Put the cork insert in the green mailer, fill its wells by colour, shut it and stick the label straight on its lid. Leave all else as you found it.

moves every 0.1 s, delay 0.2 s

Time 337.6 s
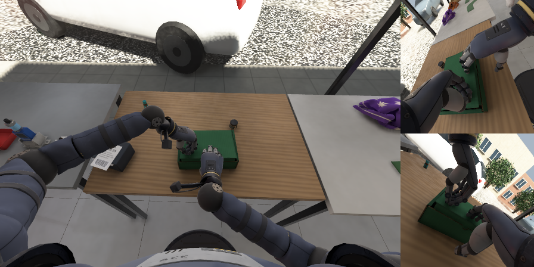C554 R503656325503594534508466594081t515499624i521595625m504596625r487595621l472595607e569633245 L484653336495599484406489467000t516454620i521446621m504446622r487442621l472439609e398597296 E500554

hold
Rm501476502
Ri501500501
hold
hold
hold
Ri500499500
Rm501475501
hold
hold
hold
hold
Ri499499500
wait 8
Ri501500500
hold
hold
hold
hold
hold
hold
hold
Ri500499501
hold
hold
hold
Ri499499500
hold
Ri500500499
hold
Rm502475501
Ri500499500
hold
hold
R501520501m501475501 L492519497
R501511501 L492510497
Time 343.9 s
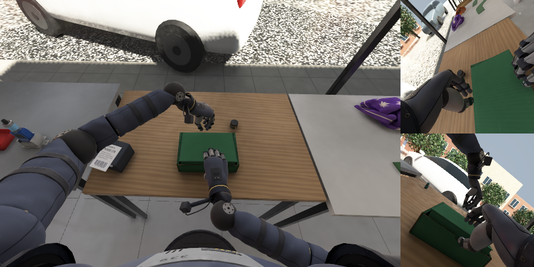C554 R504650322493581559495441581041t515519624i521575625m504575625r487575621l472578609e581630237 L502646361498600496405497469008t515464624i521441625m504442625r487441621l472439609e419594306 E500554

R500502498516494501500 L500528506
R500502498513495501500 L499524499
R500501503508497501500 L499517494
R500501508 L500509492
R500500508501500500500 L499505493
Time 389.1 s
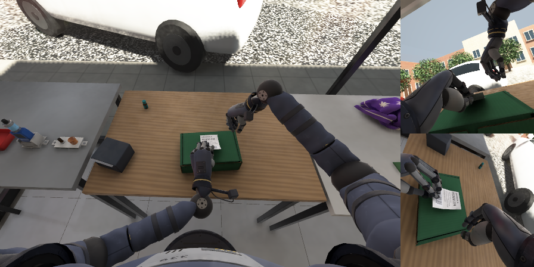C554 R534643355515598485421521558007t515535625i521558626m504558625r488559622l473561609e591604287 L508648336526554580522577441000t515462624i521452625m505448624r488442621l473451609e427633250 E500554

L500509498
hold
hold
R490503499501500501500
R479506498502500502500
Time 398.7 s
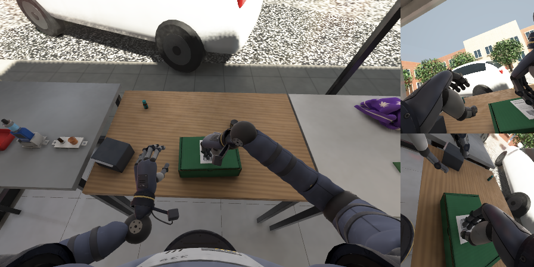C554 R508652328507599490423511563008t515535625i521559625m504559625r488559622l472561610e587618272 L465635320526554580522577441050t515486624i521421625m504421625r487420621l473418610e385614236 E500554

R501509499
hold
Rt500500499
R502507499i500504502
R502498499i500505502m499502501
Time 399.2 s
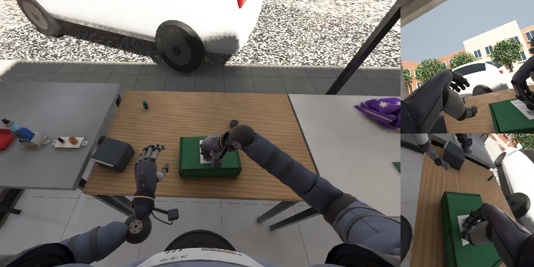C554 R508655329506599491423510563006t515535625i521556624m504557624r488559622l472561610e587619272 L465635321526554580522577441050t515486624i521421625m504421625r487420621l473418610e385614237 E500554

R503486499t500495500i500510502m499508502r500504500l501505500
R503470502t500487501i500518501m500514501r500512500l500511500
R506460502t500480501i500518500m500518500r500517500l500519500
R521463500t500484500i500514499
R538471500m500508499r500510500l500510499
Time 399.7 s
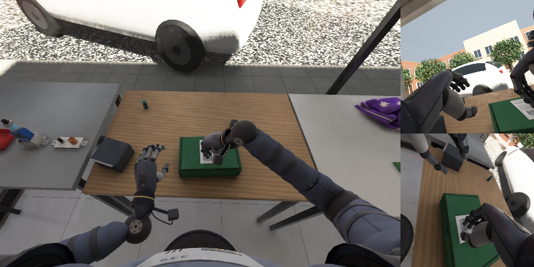C554 R508648328507599490423511563020t515531624i521566626m503565626r487563622l472566610e587617274 L465635320526554580522577441050t515486624i521421625m504421625r487420621l473418610e385614236 E500554

R549481500
R554490498
R554494498t500499500
R551494498
R540495499
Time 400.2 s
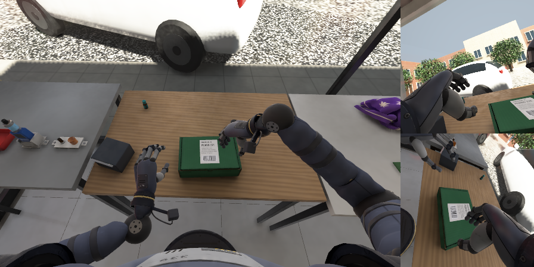C554 R529634328507599491423511563049t515515624i521580625m504579625r487579622l472582609e603608270 L465635320526554580522577441050t515486624i521421625m504421625r487420621l473418610e385614236 E500554

R527496500
R514498500
hold
hold
hold
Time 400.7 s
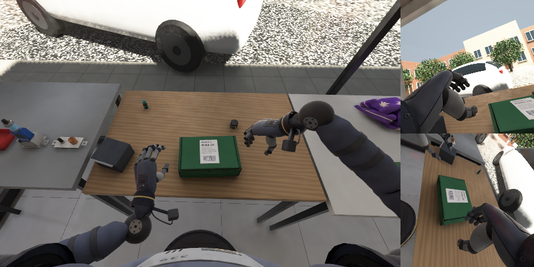C554 R548632327507599491423511563050t515514624i521580625m504579625r487580622l472582609e615599261 L465635320526554580522577441050t515486624i521421625m504421625r487420621l473418610e385614236 E500554

hold
hold
hold
hold
hold
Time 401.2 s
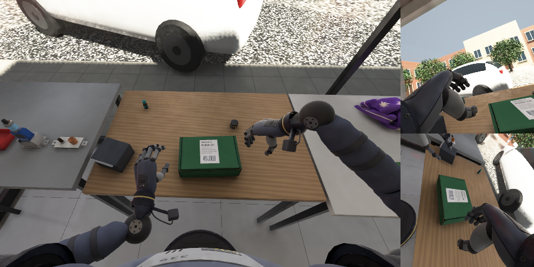C554 R548632327507599490423511562050t515514624i521580625m504579625r487580622l472582609e616599261 L465635320526554580522577441050t515486624i521421625m504421625r487420621l473418610e385614236 E500554

hold
hold
hold
hold
hold
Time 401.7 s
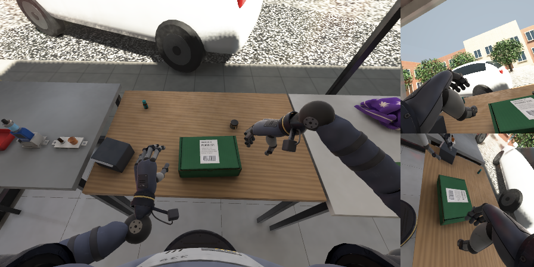C554 R548632327507599490423512562050t515514624i521580625m504579625r487580622l472582609e616599261 L465635320526554580522577441050t515486624i521421625m504421625r487420621l473418610e385614236 E500554

done
